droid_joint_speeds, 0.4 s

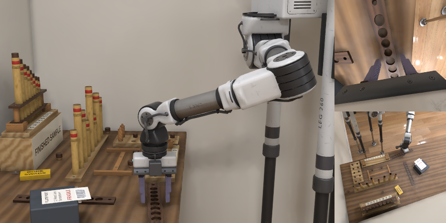R joints -78 90 113 122 102 70 56, 604 126 773, 0 0 -100, -98 21 0, 54. Torso joints 655. Base. Camera 898 1299 1308, -26 -93 -24, -96 27 -1

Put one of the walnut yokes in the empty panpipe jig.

[0.00, -0.06, 0.03, -0.03, 0.06, 0.01, 0.00, 0.51, 0.002, 0.000, 0.000, 0.000]
